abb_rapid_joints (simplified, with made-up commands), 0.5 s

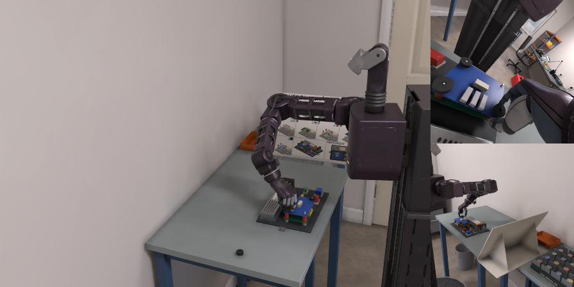R joints 90 23 -115 106 124 -55 -86, 327 17 64, 0 1 -100, -86 51 0, 16, tips 13 19 105, 13 59 105, 6 36 59, -8 35 51, -18 33 46. Torso joints 652. Base. Camera 288 1503 992, 17 -90 -41, -98 -17 -5
MoveAbsJ [90.3,22.6,-115.0,105.9,124.0,-55.4,-85.6], v10, fine, tool0;
g_MoveTo 16.2;
Set_thumb [13.1,19.0,104.6];
Set_index [13.1,59.5,105.4];
Set_middle [5.5,36.1,58.5];
Set_ring [-8.1,35.0,51.2];
Set_little [-18.5,33.3,45.6];
Set_torso [651.6];
Set_base [0.0,0.0,0.0];

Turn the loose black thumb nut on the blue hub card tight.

MoveAbsJ [91.2,20.6,-114.8,100.2,127.9,-58.6,-89.1], v50, fine, tool0;
g_MoveTo 16.0;
Set_thumb [13.2,18.8,104.6];
Set_index [13.0,57.9,105.0];
Set_middle [5.5,36.6,61.5];
Set_ring [-8.1,34.5,54.5];
Set_little [-17.4,32.8,49.0];
Set_torso [646.3];
Set_base [-0.1,-0.1,0.0];
